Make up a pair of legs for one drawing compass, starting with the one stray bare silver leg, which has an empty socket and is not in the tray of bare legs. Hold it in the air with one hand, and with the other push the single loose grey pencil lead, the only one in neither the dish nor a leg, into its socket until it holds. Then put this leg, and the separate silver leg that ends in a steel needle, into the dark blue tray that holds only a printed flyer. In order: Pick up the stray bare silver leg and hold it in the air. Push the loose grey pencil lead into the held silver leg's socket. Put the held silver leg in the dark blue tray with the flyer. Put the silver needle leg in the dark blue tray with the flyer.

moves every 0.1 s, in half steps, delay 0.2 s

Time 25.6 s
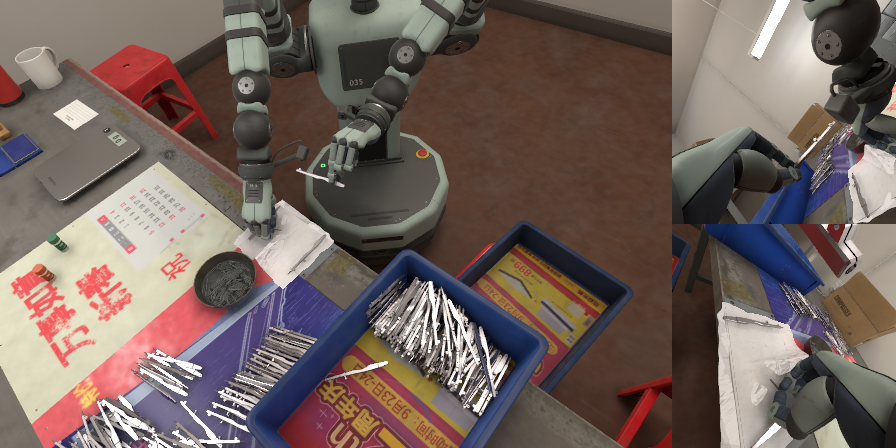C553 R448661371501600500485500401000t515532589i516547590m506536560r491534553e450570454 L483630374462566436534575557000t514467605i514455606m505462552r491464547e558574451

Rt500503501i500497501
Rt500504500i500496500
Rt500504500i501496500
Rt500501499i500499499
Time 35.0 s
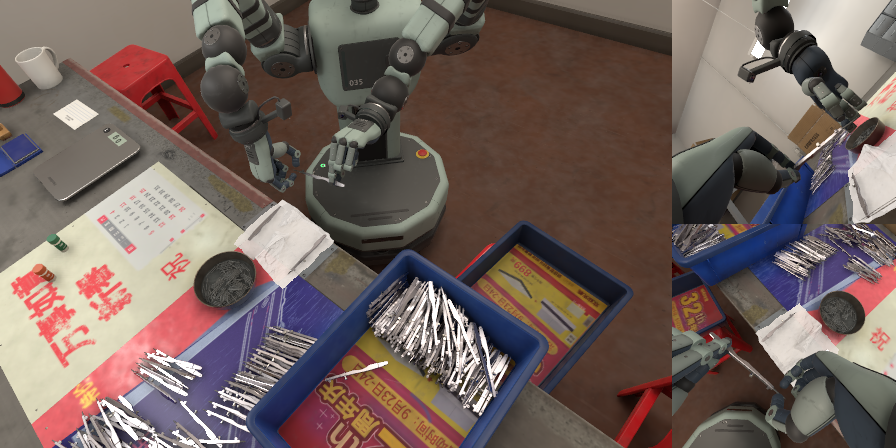C553 R465634385558571540462567436004t514528591i515551592m506537561r491534554e434570456 L483630374462566436534575557000t512467605i514455606m505462552r491464547e558574451

hold
R494500506
R487500511
R482500515
R480502518500498500500
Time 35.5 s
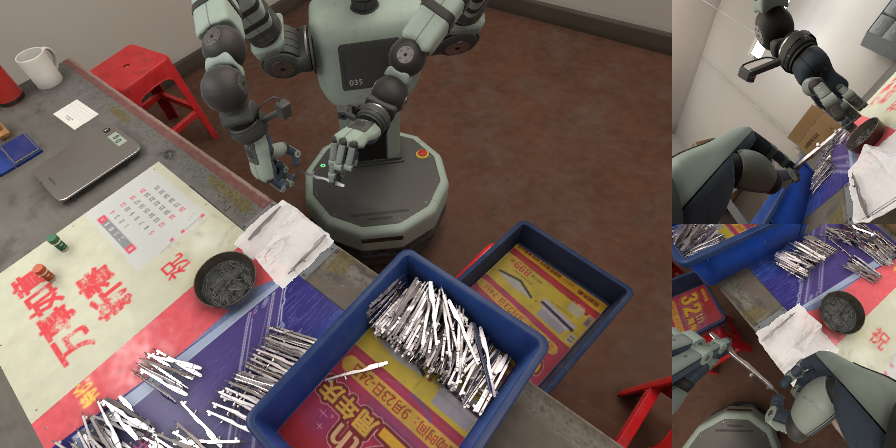C553 R465634385558571540462567436004t514528591i515551592m506537562r491534555e434570456 L483630374462566436534575557000t512467605i514455606m505462552r491464547e558574451

R483504525502490501500 L501500498500504500500
R489506531502482501500 L502502497502508501500
R496506537503474499500 L504502493503510502500
R499508541504470498500 L502502492502512504500
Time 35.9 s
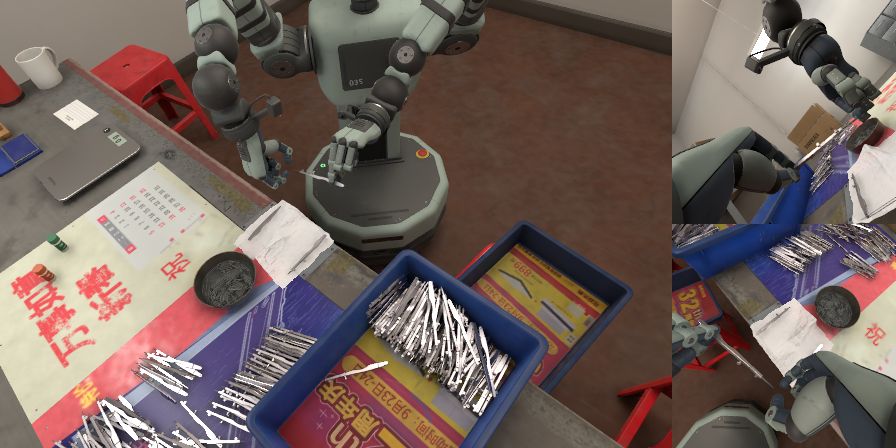C553 R461635389557571542464567435004t514528591i515551592m506537562r491534555e432570459 L483630374461566436535575557000t512467605i514455606m505462552r491464547e558574451

R500508542505466499500 L501504491502514504500
R500508542505466499500 L503502490502514504500
R504508540505466499500 L503504490503514502500
R505508538505466496500 L503502490502514504500
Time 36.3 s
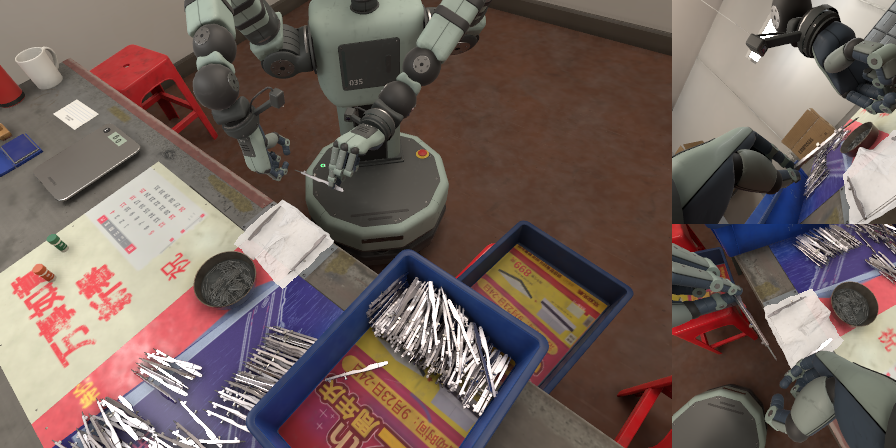C553 R460637396549569553476569432004t514528591i515551592m506537562r491534555e431569462 L483631373456567440538574555000t512467605i514455606m505462552r491464547e562576448

R506508534505464496500 L502502489502516504500
R505508531507466497500 L502502489502516504500
R507508527507466497500 L501504491503514502500
R509506524505466496500 L502502492503514502500
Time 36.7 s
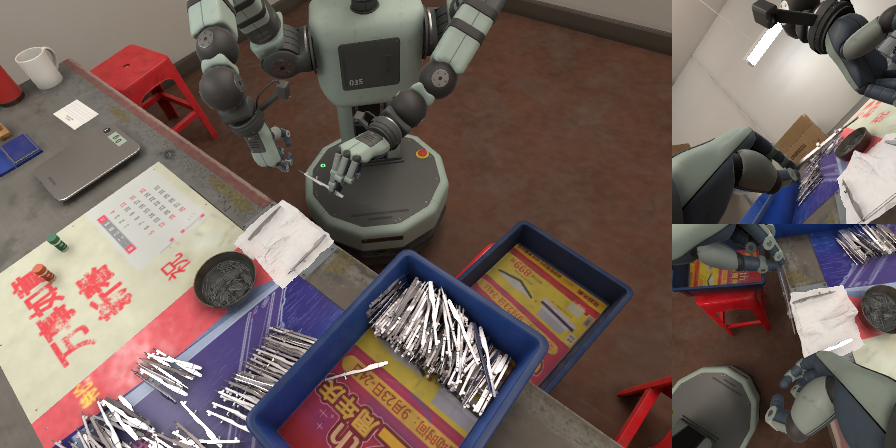C553 R460639405534566567498572431004t514528591i515551592m506537562r491534555e432568463 L483632370448567447542574552000t512467605i514455606m505462552r491464547e565580445

R511506521505466496500 L501502491502514504500
R512506519506466494500 L502502489502514504500
R512508514506466494500 L502504489502514504500
R513508510506466494500 L502502489503514502500
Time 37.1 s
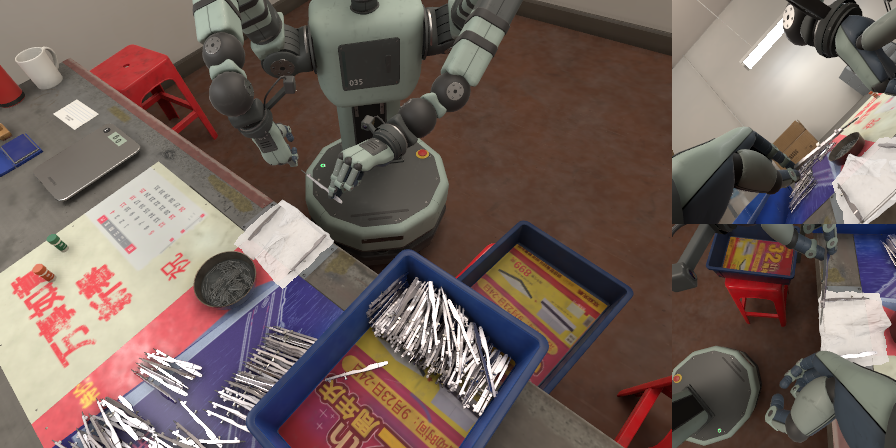C553 R461640411517562576516575435004t514528591i515551592m506537562r491534555e435568461 L483632368441567454546574549000t512467605i514455606m505462552r491464547e568583441

R515508506506466494500 L501504491503514502500
R514508504506466494500 L502502492502516504500
R514508499506466494500 L502502489502516504500t503489496
R514508497504468493500 L502502489502514504500
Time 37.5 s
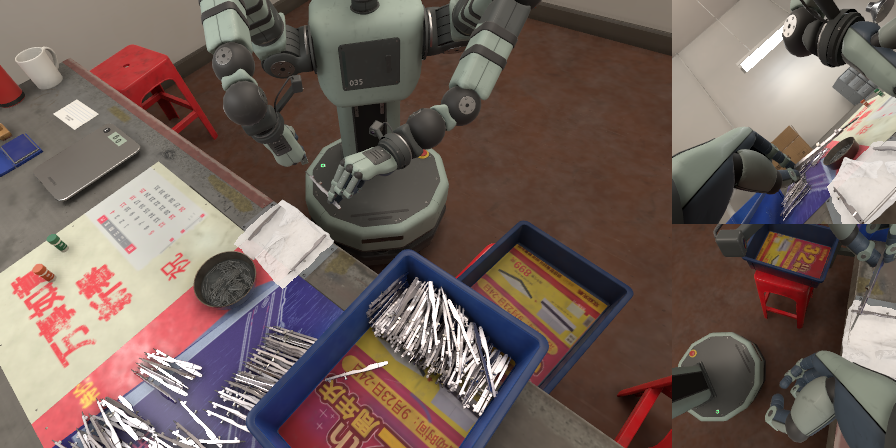C553 R463642413503559581532576444004t514528591i515551592m506537562r491534555e438569457 L483633366437567461550573546000t512467605i514455606m505462552r491464547e569588438

R512506496504476493500 L499502495503510502500
R508504495503484495500 L501502498502506501500
R509502489501492498500 L500500500500504500500
R512502479
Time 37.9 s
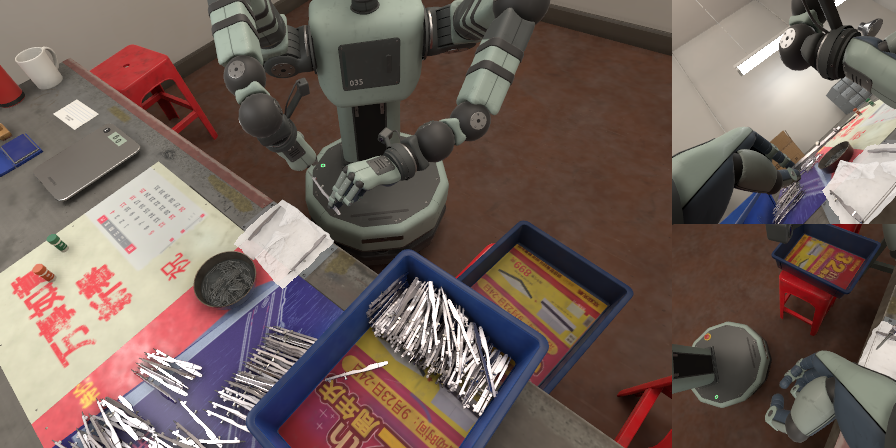C553 R465644412486556582547576456004t514528591i515551592m506537562r491534555e441572451 L483634364432566469553574542000t513467605i514455606m505462552r491464547e570592434

R514500476
R514500476500500500500
R511500481
R507500488
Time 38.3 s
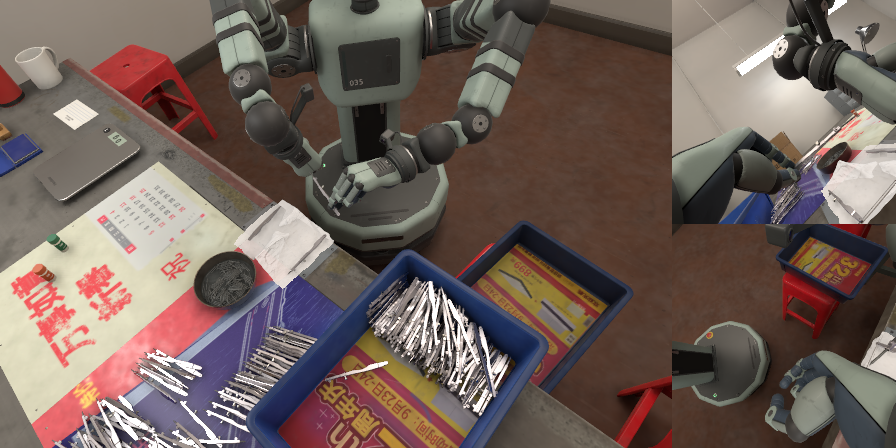C553 R467644409482555581550576459004t514528591i515551592m506537562r491534555e443574447 L483634364431566471554574541000t513467605i514455606m505462552r491464547e570593434

R503498495
hold
hold
L501498503
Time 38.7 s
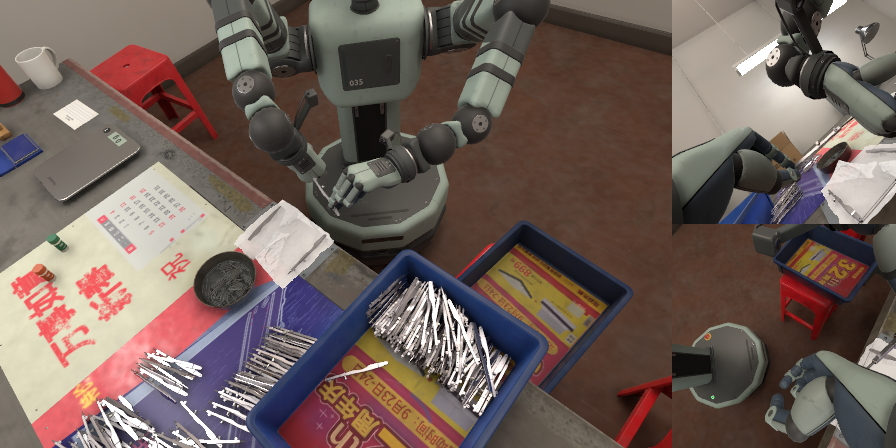C553 R469644405482555582551576460004t514528591i515551592m506537562r491534555e444576445 L483635364431566471554574542000t513467605i514455606m505462552r491464547e570593434

hold
R503498499
R505498496
R504498493
R503498495
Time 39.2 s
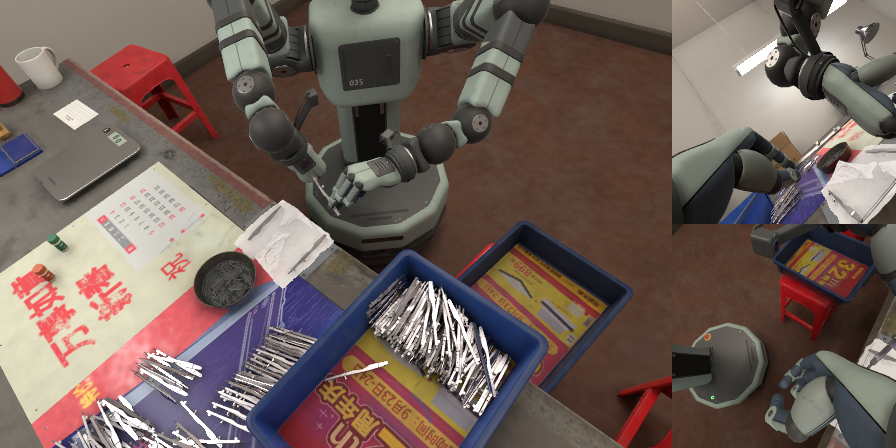C553 R469644405482555582551576460004t514528591i515551592m506537562r491534555e444576444 L483634364431566471554574542000t513467605i514455606m505462552r491464547e570593434

R502498497
R504498498
R505498496
R505498496
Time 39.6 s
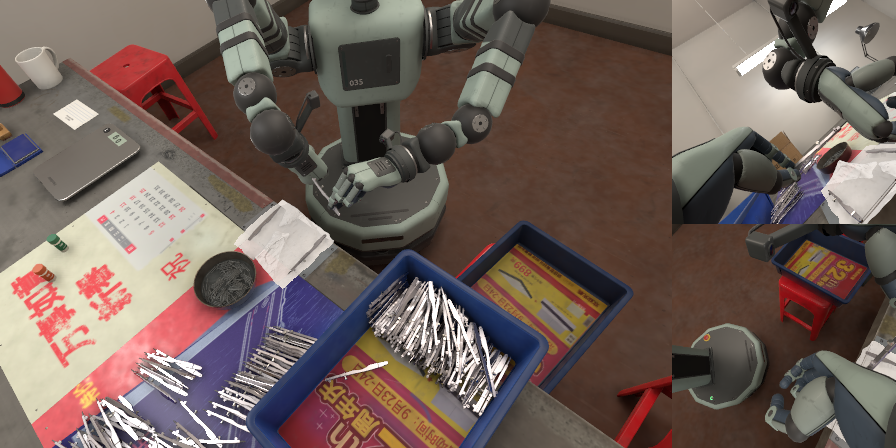C553 R470644403482555581551576460004t514528591i515551592m506537562r491534555e444577443 L483634364431566471554574542000t513467605i514455606m505462552r491464547e570593434

R502498497 Lt501490497
R502500497
R504500498
R504500498
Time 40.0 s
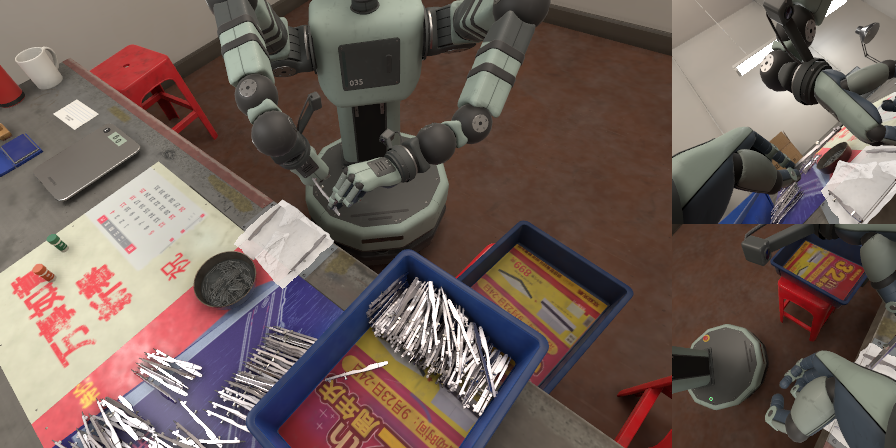C553 R471644402482555581550576460004t514528591i515551592m506537562r491534555e444578442 L483634364431566471554574542000t513467605i514455606m505462552r491464547e570593434

R502498497
R499498502
R500498504
hold
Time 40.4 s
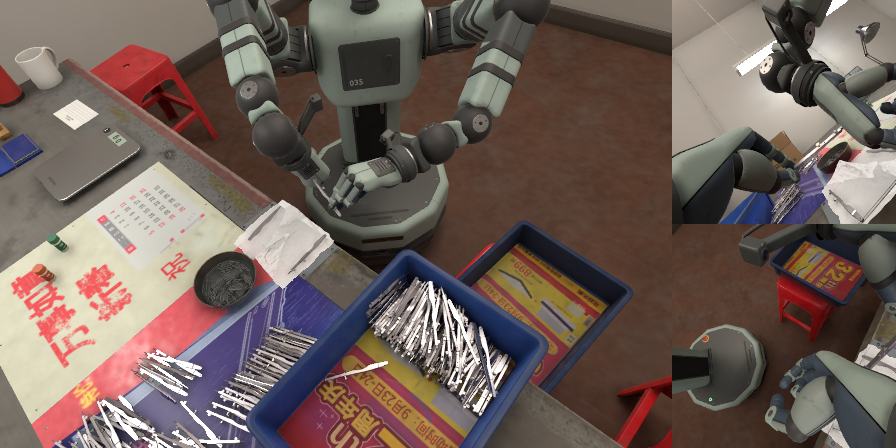C553 R471644401482555582550576459004t514528591i515551592m506537562r491534555e445578442 L483634364431566471553574542000t512467605i514455606m505462552r491464547e570593434

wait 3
R500498500
R501498498
hold
Lt503489496
hold
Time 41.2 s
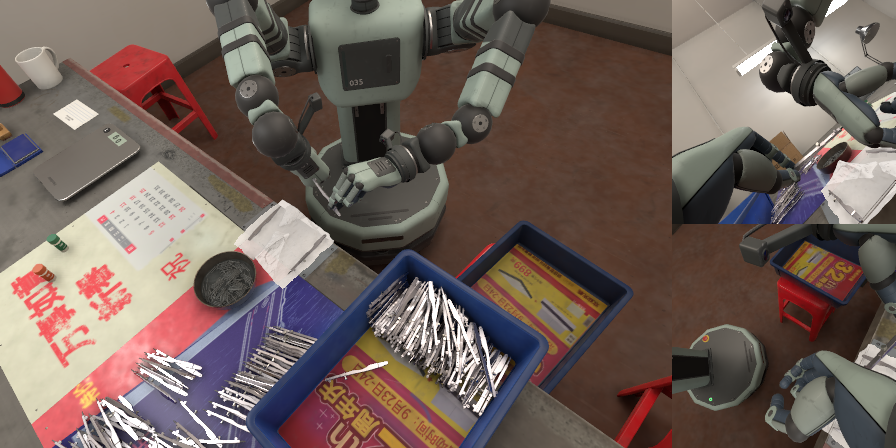C553 R471644401482555581551576459004t514528591i515551592m506537562r491534555e445578442 L483634364431566471553574542000t512467605i514455606m505462552r491464547e570593434

hold
R504498498 Lt504485495i503515494m500500501
Lt504483494i503518493
R503500495 Li503518492
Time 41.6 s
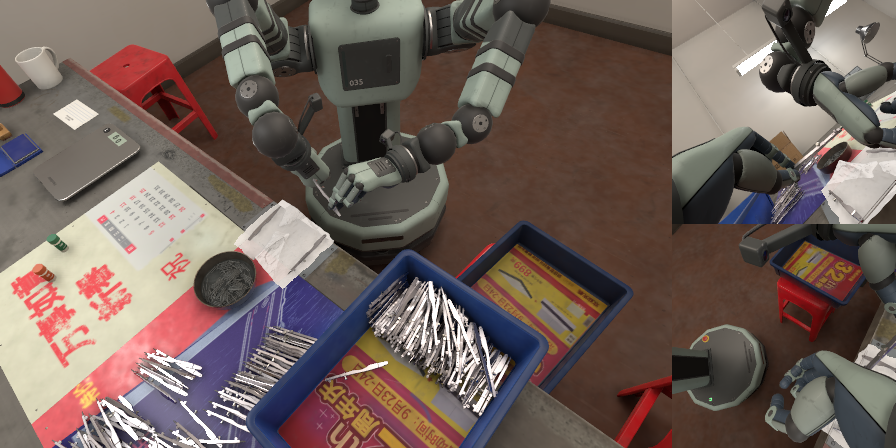C553 R471644401482555581550576459004t514528591i515551592m506537562r491534555e445578442 L483634364431566471553574542000t512466605i514455606m505462552r491464547e570593434

Li502519492
R502498497 Lm500500499
hold
hold
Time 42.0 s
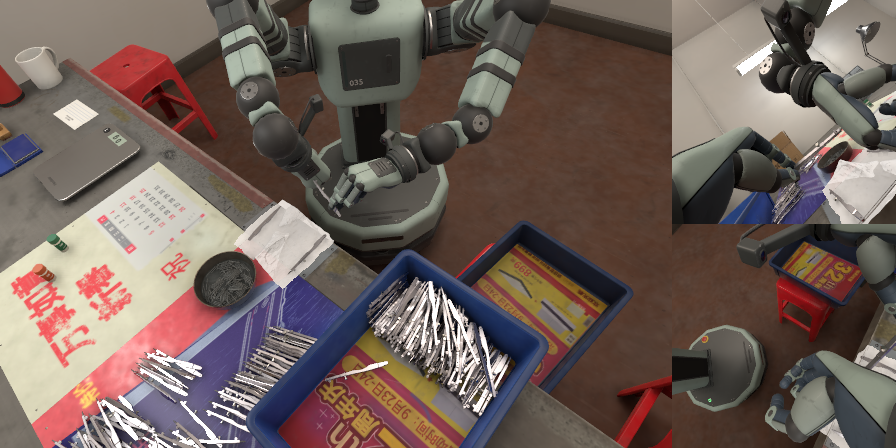C553 R471644400482555581550576459004t514528591i515551592m506537562r491534555e445579441 L484634363431566471553574542000t512466605i515455606m505462553r491464547e570593434

hold
R496498511 L516502496501500498500t505485494i503516493
R488496521 L536508487504496498500t506486495i503515494
R481492517492496498500 L563522484506488494500t504487495i502513495
R476486505484494495500 L579536493512480488500t504487495i502512495
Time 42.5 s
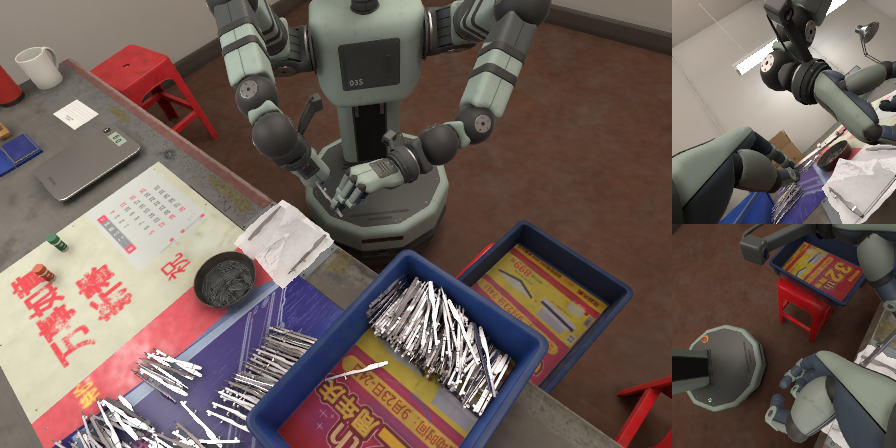C553 R471644402482555581551576459004t514528591i515551592m506537562r491534555e445578442 L486635363432567471554573542000t512467605i514455606m505462552r491464547e571593434

R473482491479494492500 L590544502514476485500t503488496i502512496
R472480481477494491500 L590548505516472484500
R472480476476494490500 L590552505517472482500t503489496i502512496
R474480473476494490500 L589552504517472482500i502511496
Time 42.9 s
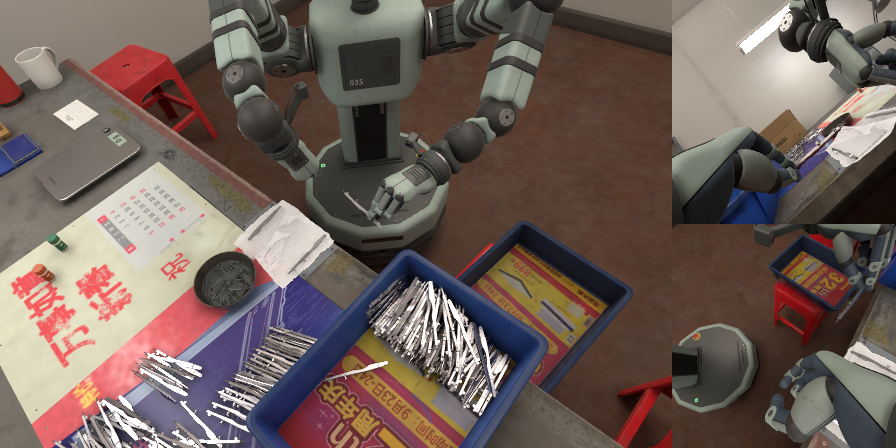C553 R467642402482563575554570454004t514528591i515551592m506537562r491534555e443574447 L500642361440573468553566553000t513467605i514455606m505462552r491464547e577591437

R476480474476492490500 L591552500517472482500i502510496
R475482471475492492500 L590550493516472484500
R475484471475494492500 L590550486516474484500i501507497
R474488473475494492500 L588550481517474482500
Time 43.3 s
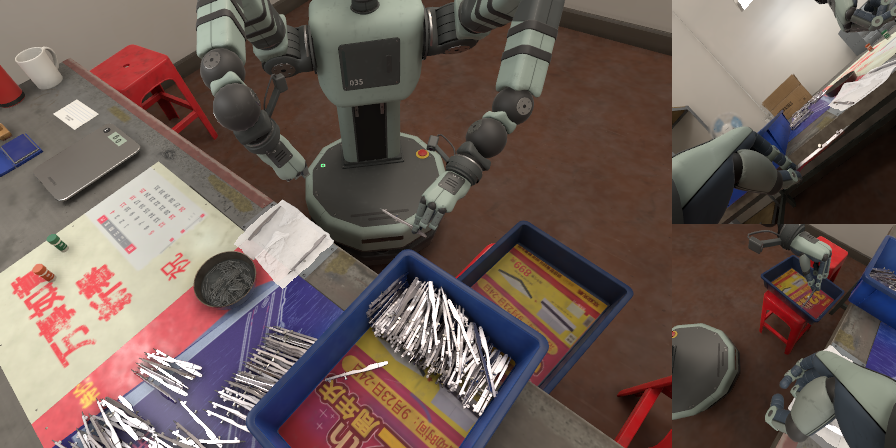C553 R461639396484576563561558446004t514528591i515551592m506537562r491534555e440573450 L519653361456584468547552571000t513469605i514457605m505462552r491464547e582587443

R476494474476492490500 L587550475516474481500
R476498474476492490500 L586550472515474483500
R474504473476494490500 L586550470516474484500
R473508475475494492500 L586550470516474484500
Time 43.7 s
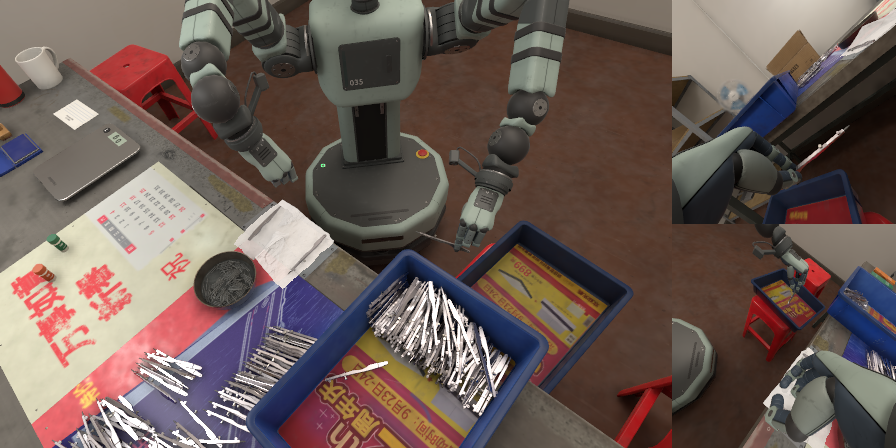C553 R456637388486588545568541440004t514528591i515551592m506537562r491534555e437572453 L540665356474592472536537586000t513469605i514458605m505462552r491464547e582587443

R473514475475494492500 L585552471515474483500
R475516476476494490500 L579560473514476485500
R477522477477494491500 L567572477513478487500
R477524479479494492500 L552584482509484489500
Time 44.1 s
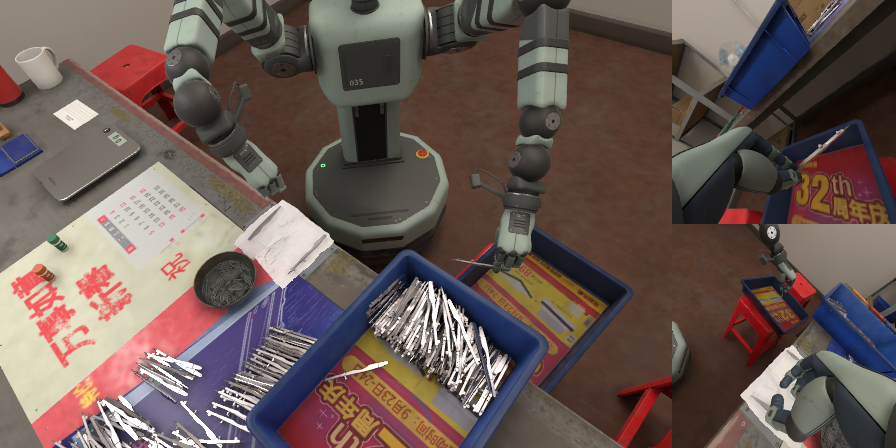C553 R450639382490595528573526437004t514528591i515551592m506537562r491534555e433572454 L559676350489597479523523595000t513469605i514458605m505462552r491464547e581591439

R479522481481494493500 L534592490506490494500
R481520482482494494500 L516594496502494497500
R483518485484496495500 L504586500
R486516489485496494500 L499576502
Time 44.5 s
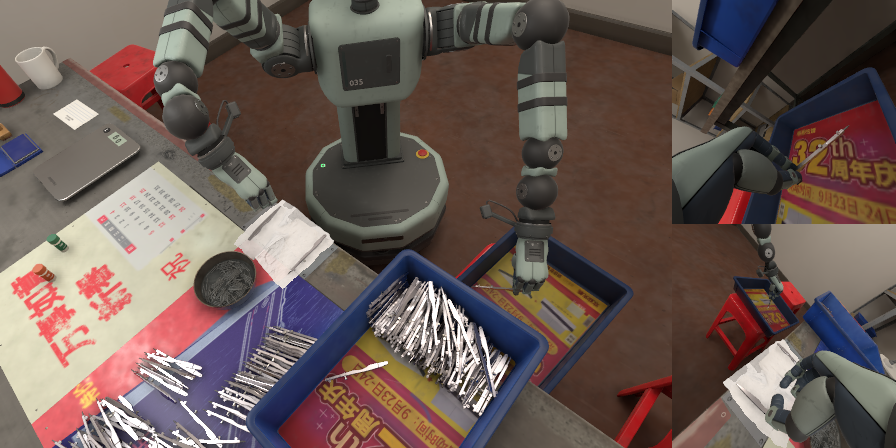C553 R446644377495599514577512438004t514528591i515551592m506537562r491534555e428574453 L568694346497599485514516598000t513469605i514458605m505462552r491464547e580602431

R487512490487496495500 L501562503
R489510491490498497500 L501552503
R491508492492498498500 L500540500
R494506494494498499500 L500530500
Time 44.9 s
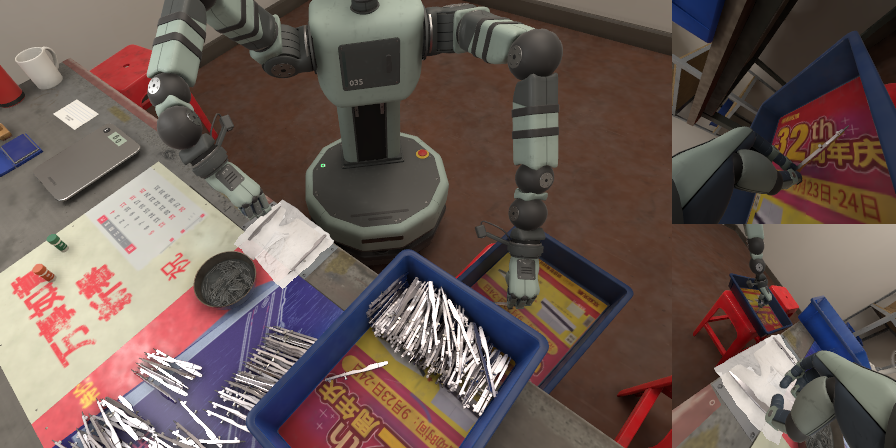C553 R443647374498600505579504439004t514528591i515551592m506537562r491534555e425576452 L568709346498599485513515598000t513469605i514458605m505462552r491464547e579614426

R497504498497500498500 L502514501
R499500502498500499500 L501504503t504486496i501505498
Lt501485496i502510497
hold
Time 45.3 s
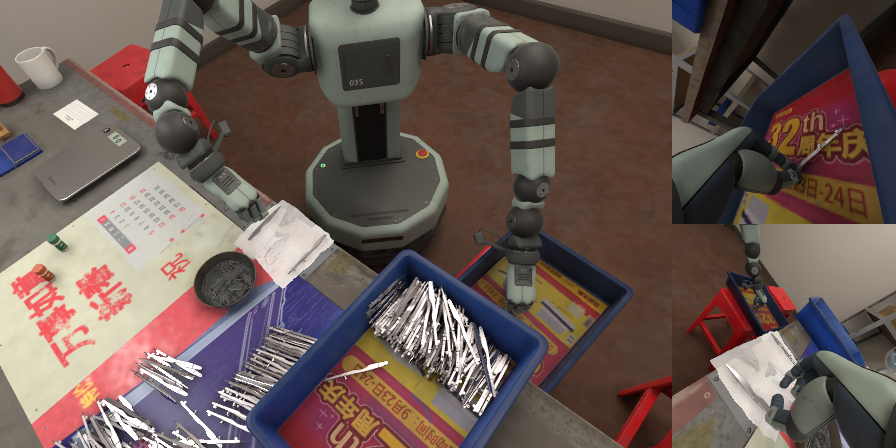C553 R442649372500600500580500440004t514528591i515551592m506537562r491534555e423577452 L568715346498599484513516598000t513469605i514457605m505462552r491464547e579619425

hold
hold
hold
hold
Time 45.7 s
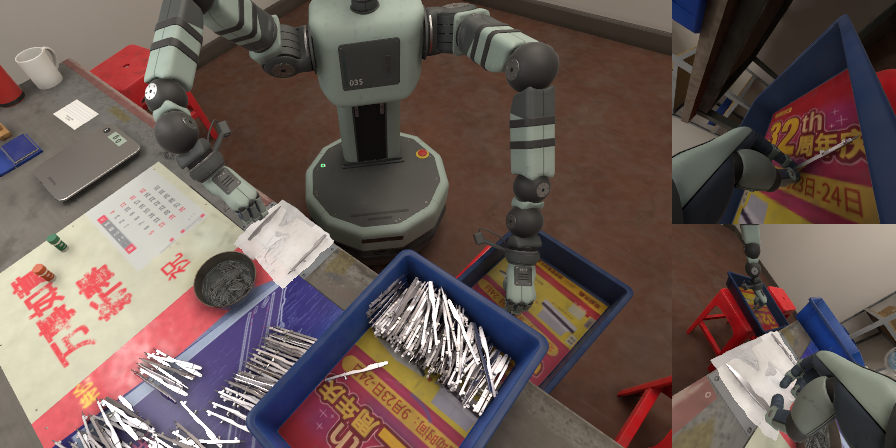C553 R442649372500600500580500440004t514528591i515551592m506537562r491534555e423577452 L568715346498599484513516598000t511466605i515456606m505462552r491464547e579619425

R502506504i500500499 Lt502490496i500510496m500500501
R503512507 L502500501t502498498i499503498m500501504r500501503
R505518508 Lt502507499i499493499m500503507r500501504
R505518508500498500500 Lt502509500i498491500m500501506r501503506
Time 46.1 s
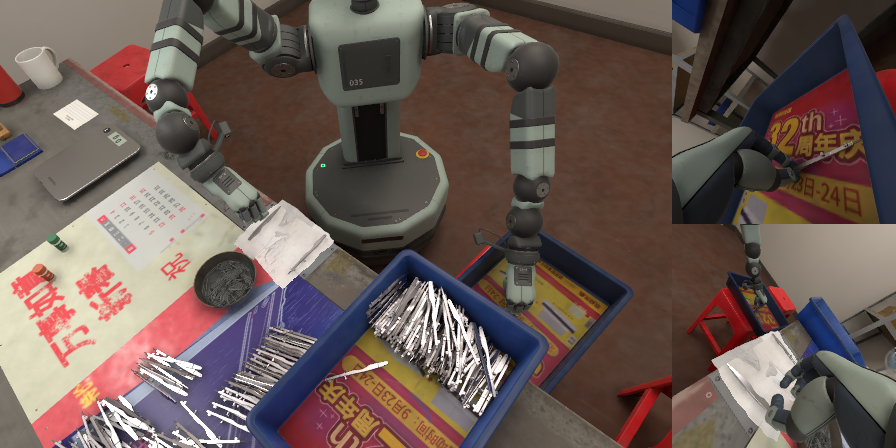C553 R442649372500600500580500440004t514528591i515551592m506537562r491534555e423577452 L568715346498599484513516598000t511466605i515455606m505462552r491464547e579619425

R504520509 L501498503t502510500i499490499m500499504r500502506
R502520508 Lt501509500i499494500m500499504r500501505
R503518507 Lt501508500m500500502
R503516507 L499496502m500500502r500499501
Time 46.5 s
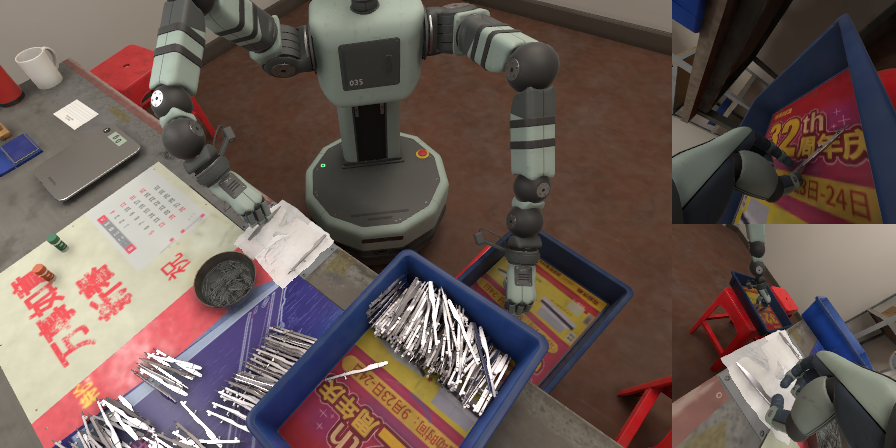C553 R443654374500600500580500440004t514528591i515551591m506537562r491534555e424577451 L568715346498599484513516598006t513473604i513447605m505463559r492467554e579619425

R502514504 L499484502m500500501
R501512503 L499466502i500501500
R499510502 L500442500t500498500
R499508502 L500426500t500497500e508450519
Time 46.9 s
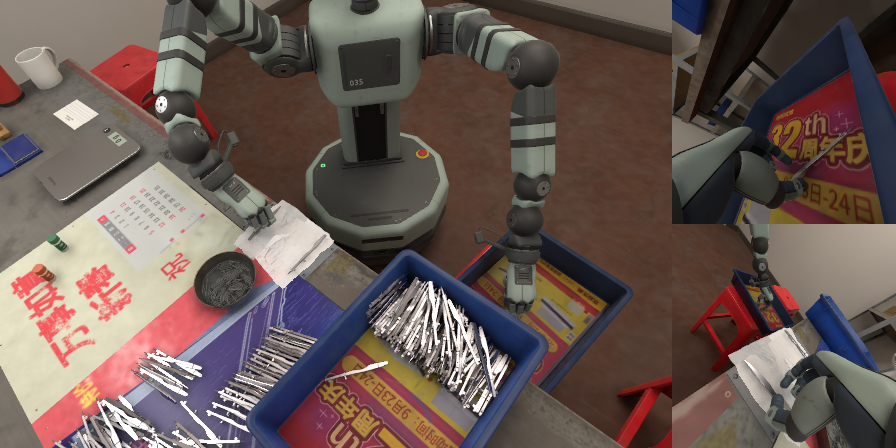C553 R443658375500600500580500440004t514528591i515551591m506537562r491534555e424578450 L568713346498599485513516598013t513479604i513445605m506463562r491466556e579618425

L500422500t499496500
L499428502
L499436502
L500448500
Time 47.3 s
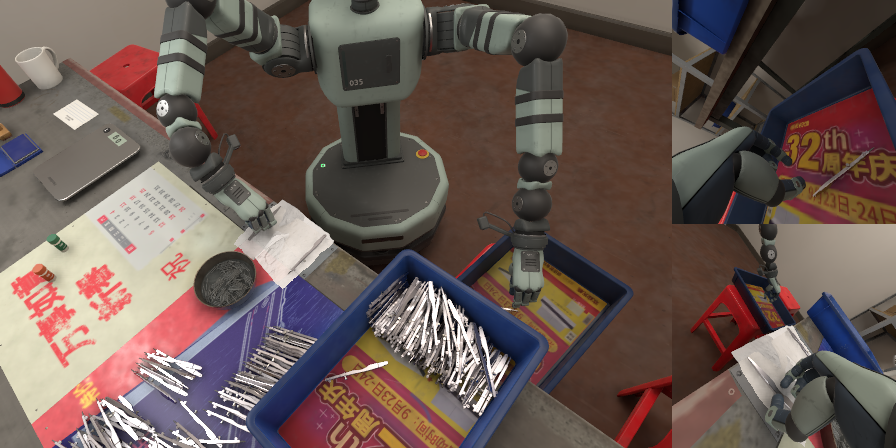C553 R443659375500600500580500440004t514528591i515551591m506537562r491534555e424578450 L568699346498599484513516598009t513477604i513446605m506463562r492466556e580608429

L500470500
hold
hold
hold
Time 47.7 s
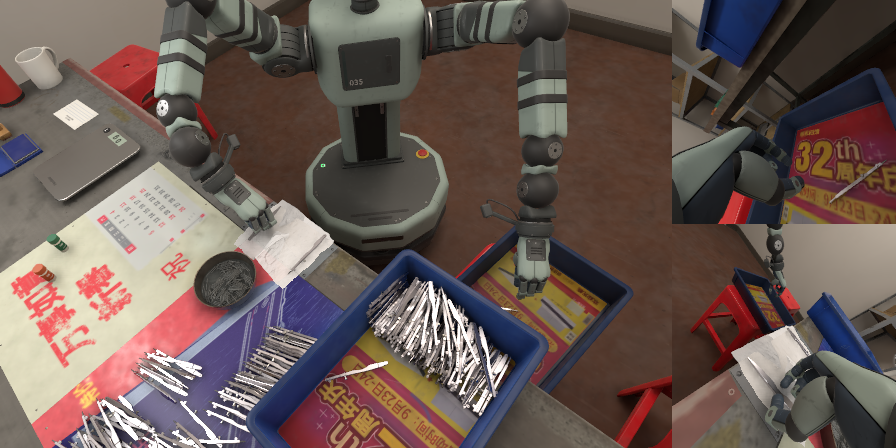C553 R443659375500600500580500440004t514528591i515551591m506537562r491534555e424578449 L568690346498599485513516598008t512476604i513446605m506463562r492466556e580601432

R501502503 L501498503
R501506503
R501510503
R502510501
R500510500
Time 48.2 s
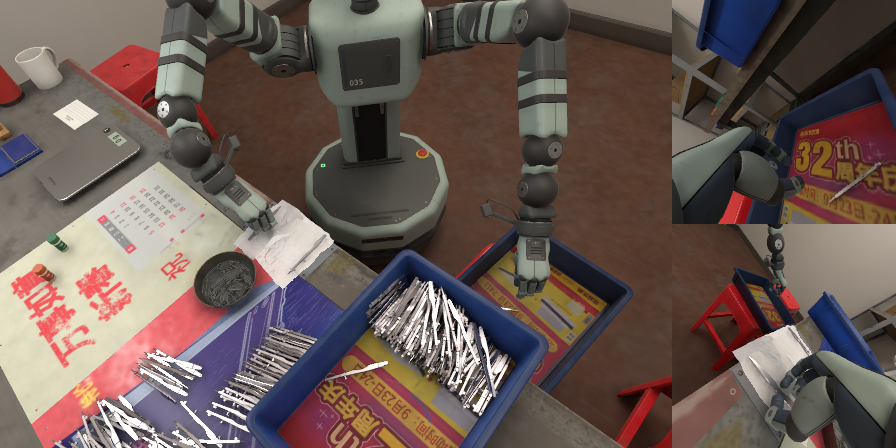C553 R443660375500600500580500440004t514528591i515551591m506537562r491534555e424579449 L568690346498599484513516598008t512476604i513446605m506463562r492466556e580601432

R499498502
hold
Rt500499500
hold
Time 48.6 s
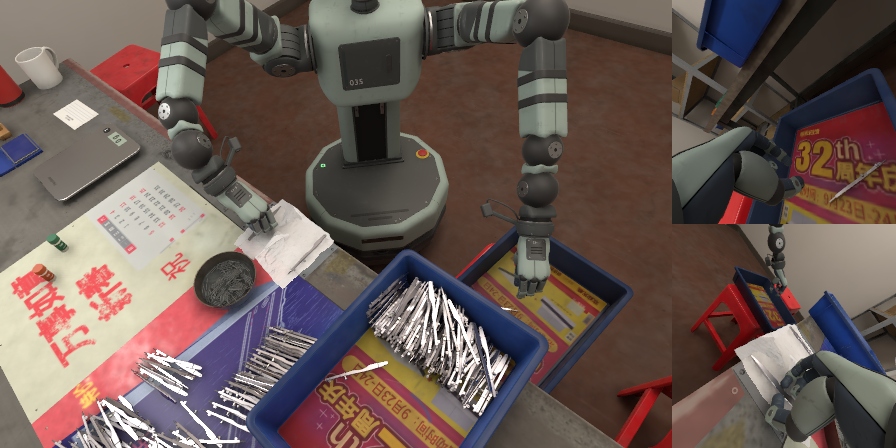C553 R443661375500600500580500441003t514528591i515551591m506537562r491534555e424579449 L568690346498599484513516598008t512476604i513446605m506463562r492466556e580601432

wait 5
Rt500503500i500497500
R502500501t500505500i500496500
hold
R501502503t500504500i500496500
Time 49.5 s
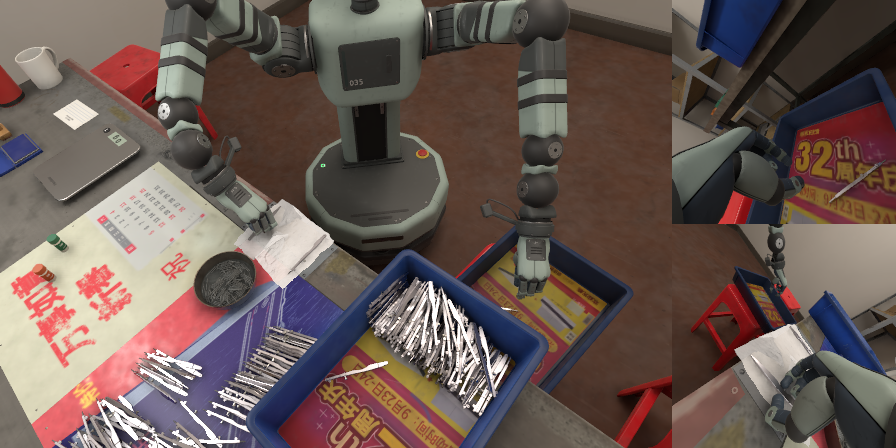C553 R443661375500600500580500440004t514527590i515551591m506537562r491534555e424579449 L568690346498599484513516598008t512476604i513446605m506463562r492466556e580601432

Rt500498500i500499500
Rt500501499i500498499r500500499
Rt501503498i501496498m500500497r500500497
hold
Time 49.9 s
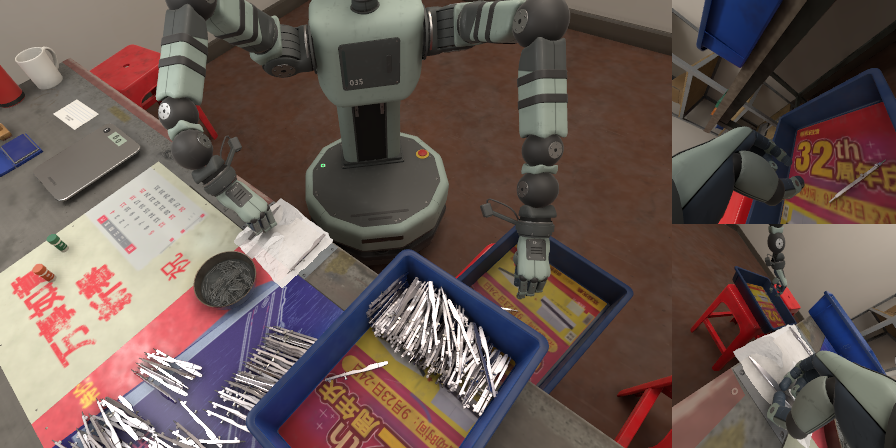C553 R443661375500600500580500441000t514531590i515547591m506537562r491534555e424579449 L568690346498599484513516598008t512476604i513446605m506463562r492466556e580601432

hold
Ri500497499m500500497r500500498
Rr500500498
Rm500500497r500500498
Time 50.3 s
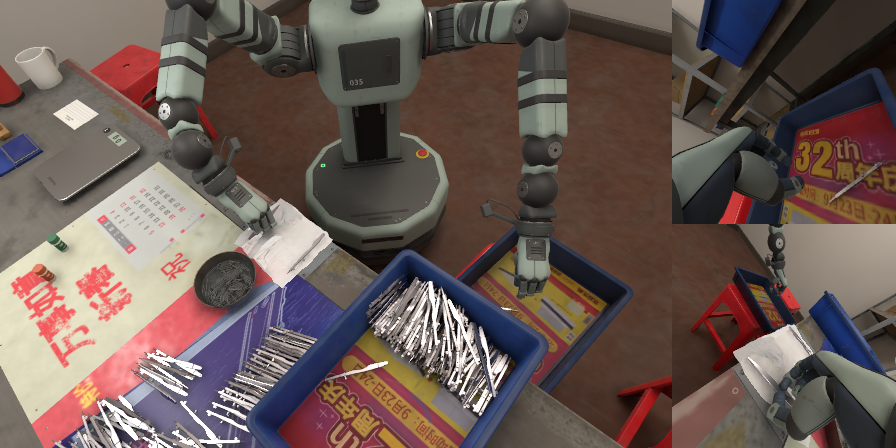C553 R443661375500600500580500440000t515531590i516546591m506537559r491534553e424579449 L568690346498599484513516598008t512476604i513446605m506463562r492466556e580601432

Rm500500497r500500498
R500492500 L492492505t500501500i499499500
R500476500 L482482510495502501500
R502452501r500501499 L467470516491506504500i500499500
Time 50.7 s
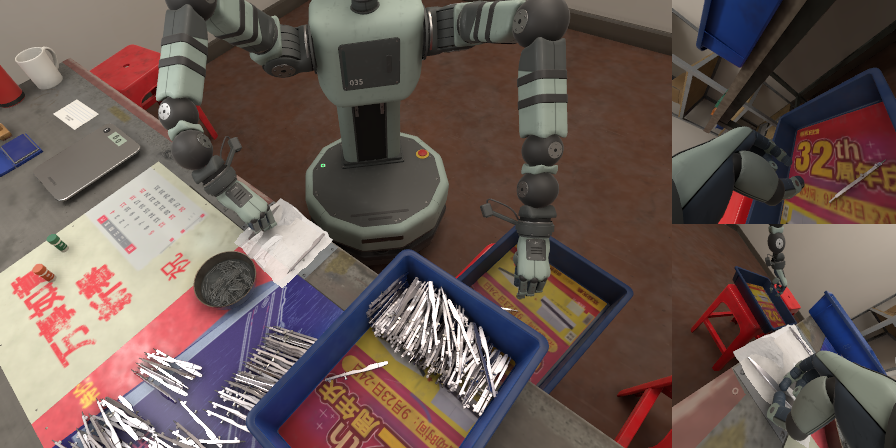C553 R443661375500600500580500441000t515531590i516546591m506537555r491534550e424579449 L568690346498599484513516598008t512476604i513446605m506463562r492466556e580601432

R502426504500502500500t500502499i500498499 L457460521488508504500
R510420503506510501500m500500501r500501500 L448452525488508504500
R520432502512522503500m500500502r500500501 L443448529488508504500
R527454502517530503500 L441448528485508505500
